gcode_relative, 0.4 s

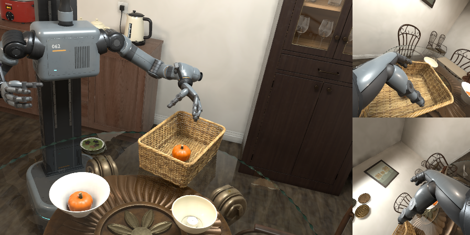R 477 -239 312, 50 86 11, 85 -51 12, 96, tips 17 -13 122, 29 106 124, 6 107 125, -18 107 121. L 606 314 203, 40 -73 -55, -87 -49 2, 96, tips 17 13 122, 29 -106 123, 6 -107 125, -18 -107 121. Camera 1630 -448 866, -71 51 -48, 52 84 12

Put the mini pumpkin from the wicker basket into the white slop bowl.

T2 G91 G1 X38.7 Y3.6 Z-43.2 A14.2 B7.0 C-0.7 S96.0
